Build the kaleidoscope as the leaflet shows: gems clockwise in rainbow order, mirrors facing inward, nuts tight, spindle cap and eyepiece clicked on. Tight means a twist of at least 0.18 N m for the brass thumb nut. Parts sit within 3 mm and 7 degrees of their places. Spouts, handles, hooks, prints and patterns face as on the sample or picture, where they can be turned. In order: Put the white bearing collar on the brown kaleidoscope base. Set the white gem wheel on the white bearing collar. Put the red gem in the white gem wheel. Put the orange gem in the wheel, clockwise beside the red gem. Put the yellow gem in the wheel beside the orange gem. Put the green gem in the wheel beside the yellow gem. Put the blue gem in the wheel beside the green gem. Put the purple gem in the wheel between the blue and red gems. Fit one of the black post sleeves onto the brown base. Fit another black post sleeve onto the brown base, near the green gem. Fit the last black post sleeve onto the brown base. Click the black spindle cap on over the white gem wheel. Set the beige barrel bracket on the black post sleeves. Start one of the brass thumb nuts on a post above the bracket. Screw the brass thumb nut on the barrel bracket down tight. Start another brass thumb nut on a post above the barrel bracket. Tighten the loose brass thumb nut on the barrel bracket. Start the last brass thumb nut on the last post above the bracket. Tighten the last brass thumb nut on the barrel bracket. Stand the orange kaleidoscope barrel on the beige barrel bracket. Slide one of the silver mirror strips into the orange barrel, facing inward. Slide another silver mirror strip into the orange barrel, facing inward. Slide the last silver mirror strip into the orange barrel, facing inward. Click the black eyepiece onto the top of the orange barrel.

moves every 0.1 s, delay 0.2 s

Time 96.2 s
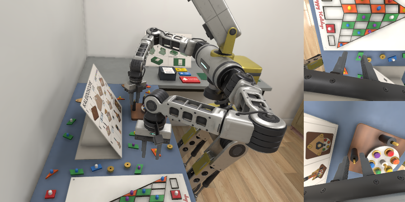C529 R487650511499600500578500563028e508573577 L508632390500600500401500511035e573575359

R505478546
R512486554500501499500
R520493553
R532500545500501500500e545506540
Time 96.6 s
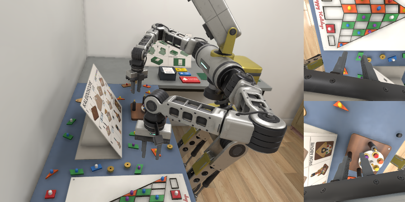C529 R489639524499600500578500563028e516569589 L508632390500600500401500511035e573575359

R543505536500502500500
R549513524
R549522515
R539532509
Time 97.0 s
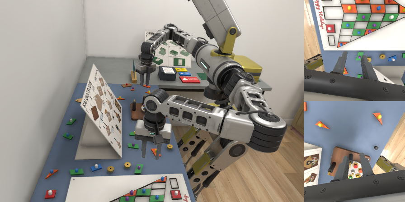C529 R502637543499600499579501561028e536572606 L508632390500600500401500511035e573575359

R527538505
R516532502500501499500 L500500500
R509522500
R505513500
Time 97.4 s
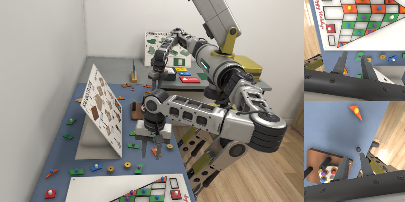C529 R519650548499600500580501560028e547579612 L509632390500600500401500511035e573575359

R503508500
R501504500
hold
hold
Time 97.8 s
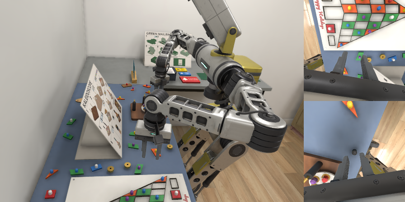C529 R522657548500600500580500560028e547581612 L509632390500600500401500511035e573575359

R500508500
R499515500
R499518500
R499516500
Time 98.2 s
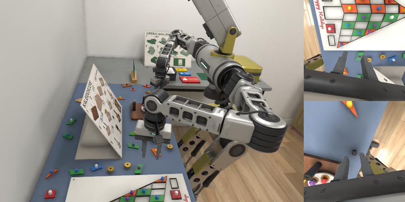C529 R522659548500600500580500560028e546581612 L509632390500600500401500511035e573575359

R500512500
R500507500
R500503500
hold
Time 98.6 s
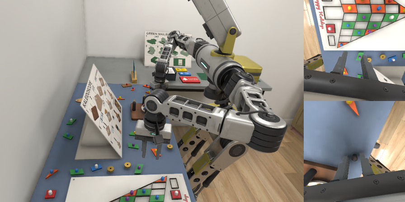C529 R522666548500600500580500560028e543582611 L509632390500600500401500511035e573575359

hold
R500500500500500500480
hold
hold
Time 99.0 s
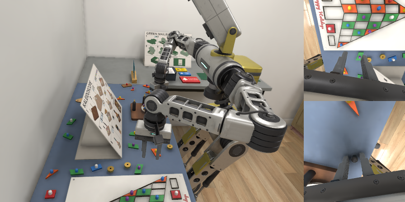C529 R522666548500600500580500560028e543583610 L509632390500600500401500511035e573575359

hold
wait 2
R500490500
R499479498
R490471488
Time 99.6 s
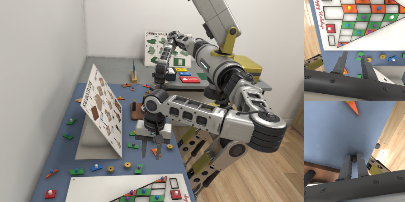C529 R522666548500600500580500560014e543583610 L509632390500600500401500511035e573575359

R481468477501499500500
R475469464501498500500
R476472454
R484477448500499500500
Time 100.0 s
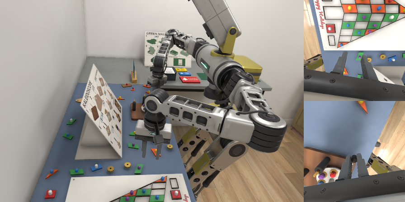C529 R516653541500600500580500561014e539580608 L509632390500600500401500511035e573575359

R492482449499498500500e458486457
R498490459
R501498473
R502504486
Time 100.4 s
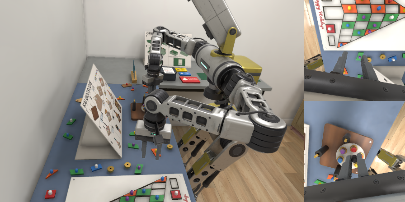C529 R510644520500600500578500563014e518574592 L509632390500600500401500511035e573575359

R501506494
hold
hold
hold
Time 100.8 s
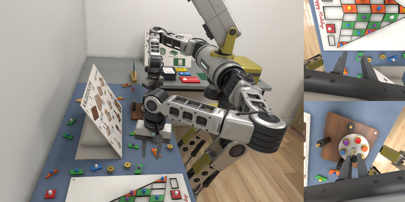C529 R510645514500600500578500563014e512574584 L508632390500600500401500511035e573575359

R500509500
R500517500
R499517499
R499511499
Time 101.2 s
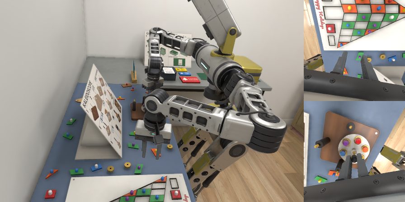C529 R510648514500600500578500563014e512575584 L509632390500600500401500511035e573575359

R500508500
R500506500
R500505500
hold
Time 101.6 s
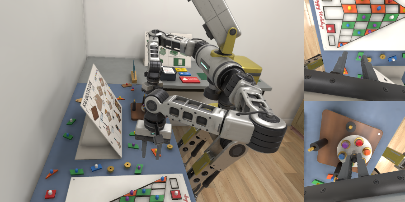C529 R510652514500600500578500563014e511577583 L509632390500600500401500511035e573575359

hold
hold
R500503500
R500507500
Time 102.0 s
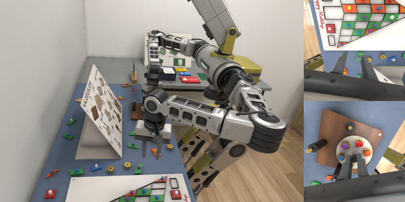C529 R510654514500600500578500563014e511578583 L509632390500600500401500511035e573575359

R500510500
R500514500
R500515499
R500518499
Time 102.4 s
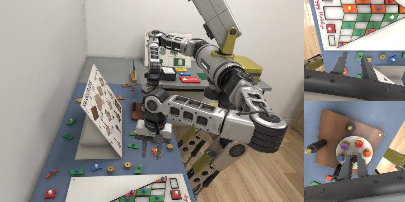C529 R510654514500600500578500563014e511579583 L509632390500600500401500511035e573575359

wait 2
R500514499
R500509499
R500505499
R500502499
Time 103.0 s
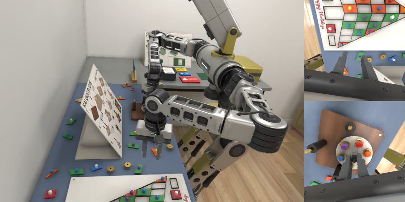C529 R510654514499600500578500563014e511579583 L509632390500600500401500511035e573575359

R500500499
R500498499
hold
hold
R500500500500500500500
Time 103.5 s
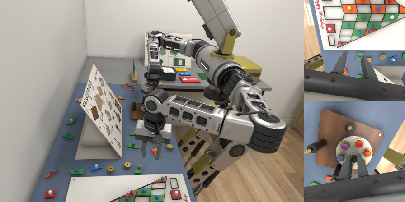C529 R510654514500600500578500563014e511579583 L508632390500600500401500511035e574575359

hold
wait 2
R500500500500500500510
hold
hold
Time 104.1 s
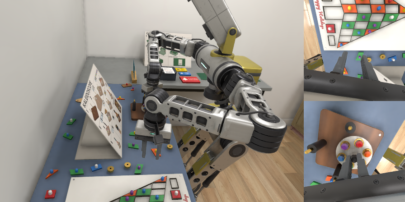C529 R510654514500600500578500563014e511579583 L508632390500600500401500511035e574575359

hold
R500496500
R500486500500500501500
R500474500
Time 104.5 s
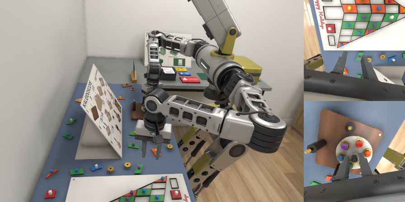C529 R510654514501600500578500563024e511579583 L509632390500600500401500511035e574575359

R500462500
R500452499
R500444499
R500440500e508470502
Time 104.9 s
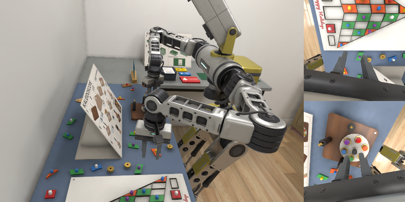C529 R510641514499600500578501563024e512574585 L509632390500600500401500511035e573575359

R500439501e509470500
R496440501500502499503e509473501
R486443502498506498500e509480502
R472453505495512496505e507489502
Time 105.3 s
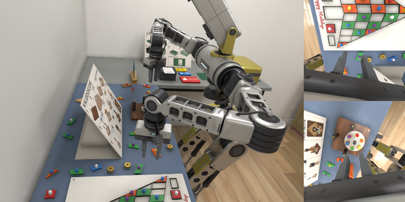C529 R510615514499600500578501562024e516562586 L509632390500600500401500511035e573575359

R456472507493519495500e504500505
R444487509491523495506e500506504
R439497510489525495500e498510503
R438500510489526496506
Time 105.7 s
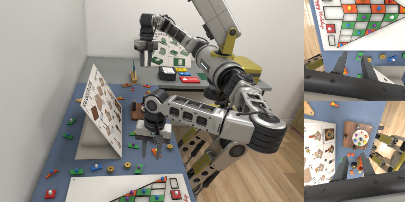C529 R496598516504599491590500544037e519556587 L509632390500600500401500511035e574576359

R437502511489526498500
R436501510488526500506
R436501510488526501500
R436501510488526501506
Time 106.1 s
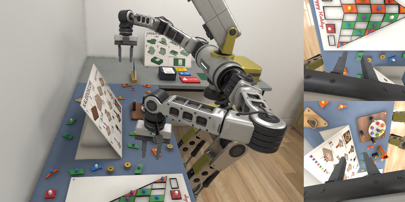C529 R469597521503596472600500508049e517561587 L509632390500600500401500511035e574575359

R435501511489526502500
R434503511489526504505e488504482
R434507511489526505500
R441518511491524505500
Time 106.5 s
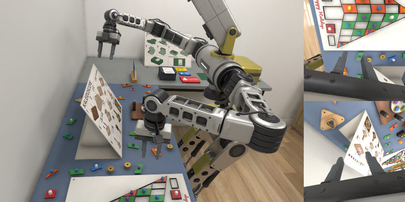C529 R442596526488590457596499471060e512564582 L509632390500600500401500511035e574575359

R456536508494518505500
R472552505497511504500
R487561502499505502500
R496564501500502501503
